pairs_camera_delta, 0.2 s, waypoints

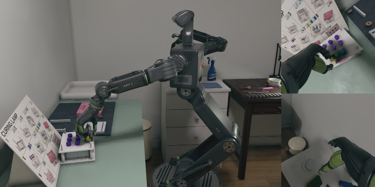R 294 -335 2301, 0 95 32, -48 -28 83, 96, tips 15 -12 123, 21 106 124, 4 106 125, -13 107 122, -28 104 102. L -233 185 1228, 17 92 34, 97 -22 12, 21, tips 15 -27 124, 22 -59 122, 6 -67 125, -10 -40 66, -21 -40 59. Base. Camera 661, -2 -95 -31

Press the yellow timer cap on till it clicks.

R: position x=-1 y=+0 z=-2 rotation rx=+0.2 ry=+0.0 rz=-0.1 thumb thumb_x=+0 thumb_y=+0 thumb_z=+0 index index_x=+0 index_y=+0 index_z=+0 ring ring_x=+0 ring_y=+0 ring_z=+0 | L: position x=+6 y=+22 z=+9 rotation rx=+0.0 ry=+1.2 rz=-2.0 grip=+6 thumb thumb_x=+0 thumb_y=+0 thumb_z=+0 index index_x=+2 index_y=-12 index_z=+4 middle middle_x=+0 middle_y=+0 middle_z=+0 ring ring_x=+0 ring_y=-1 ring_z=-1 little little_x=+0 little_y=+0 little_z=+0 | base forward=+0 left=+0 turn_left=+0.0
